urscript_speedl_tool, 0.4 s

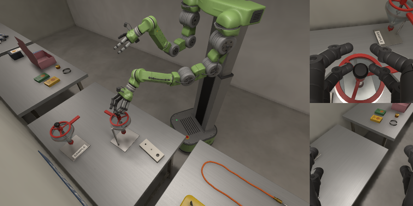R -263 535 1063, -85 52 3, 4 0 100, 126, tips 19 -74 146, 18 74 146, -18 74 147, -18 -74 146. L -267 741 649, -61 60 -53, -66 -1 75, 25, tips 19 20 147, 18 -21 147, -18 -21 147, -18 21 147. Base. Camera 1073, -3 73 69, 100 4 0

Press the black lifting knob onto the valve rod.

speedl(in_tool([0.000, 0.000, 0.000, 0.00, 0.00, 0.00]), a=5) # right
rq_move(0) # right
set_thumb([0.000, 0.000, 0.000]) # right
set_index([0.000, 0.000, 0.000]) # right
set_middle([0.000, 0.000, 0.000]) # right
set_ring([0.000, 0.000, 0.000]) # right
speedl(in_tool([0.000, 0.000, 0.000, 0.00, 0.00, 0.00]), a=5) # left
rq_move(237) # left
set_thumb([0.000, -0.018, 0.000]) # left
set_index([0.000, 0.020, 0.000]) # left
set_middle([0.000, 0.017, 0.000]) # left
set_ring([0.000, -0.019, 0.000]) # left
set_base([0.000, 0.000, 0.000])
